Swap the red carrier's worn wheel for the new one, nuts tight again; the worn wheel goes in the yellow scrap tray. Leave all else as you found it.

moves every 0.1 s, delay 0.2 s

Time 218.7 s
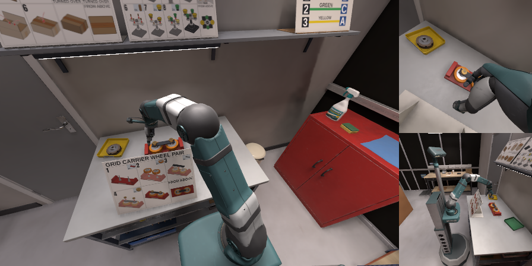C544 R431637375489590459483539591028t516517625i515576625m506543574e501550308

R508473466492495492500
R506477471493496493500
R504485481495497495500
R502493491
hold
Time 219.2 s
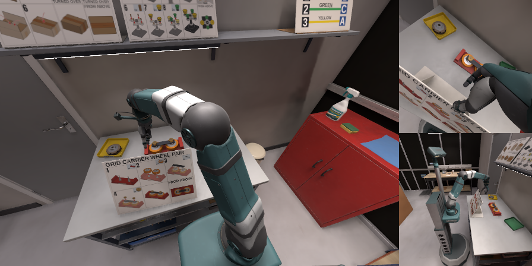C544 R437622356505584446483554583028t516517625i515576625m506543574e504545300

R500500500
hold
Ri500502501m500500501
Rt499493501i501509502m500501512
Rt499483501i503519501m498513534
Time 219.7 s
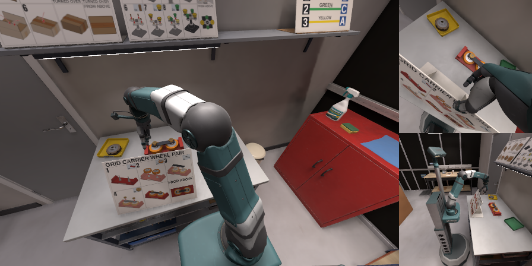C544 R437620354507583444483556581028t516517625i515576625m506543574e505544299

Rt500475499i505525498m498544547
Rt500477497i505520497m498558537
Rm500549517
Rm500526502
Rm500510500
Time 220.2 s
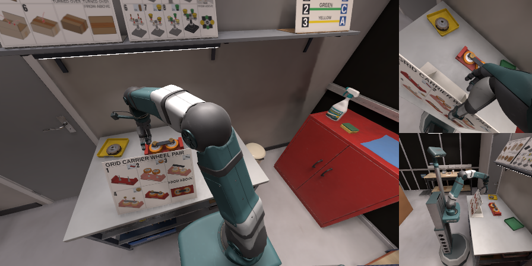C544 R437620354507583444483556581070t515498625i519598626m504567618e505544299

Ri500501500m500504500
hold
R500501500t500506502i500495501m500497500
R501509495t500518502i500485502m500488500
R502519489i500485501
